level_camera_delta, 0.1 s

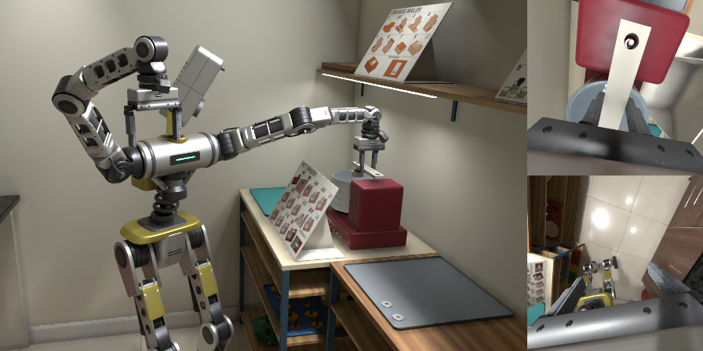R -259 232 1125, 0 100 0, -73 0 -68, 110. L 415 468 1783, 1 100 0, -98 1 -21, 37. Base. Camera 749, 1 27 96, 100 -2 0

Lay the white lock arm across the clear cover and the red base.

R500500500 L500511500500500500463 B500500500
